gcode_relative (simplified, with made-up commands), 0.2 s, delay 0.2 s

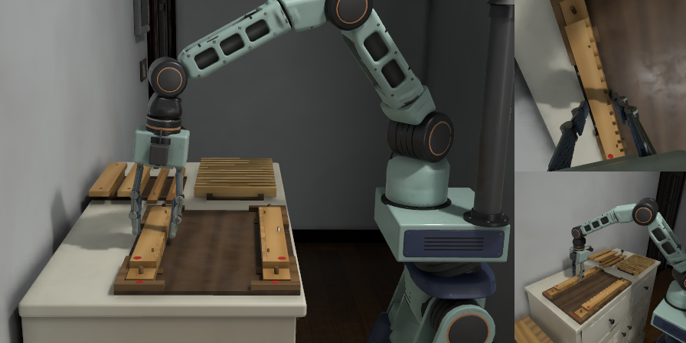R 570 201 39, 11 0 -99, -99 -1 -11, 55. Base. Camera 397 1505 480, -1 -97 -25, -100 1 1

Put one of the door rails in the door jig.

G91 G1 X3.2 Y-18.6 Z16.8 A0.3 B0.3 C0.1 S51.7
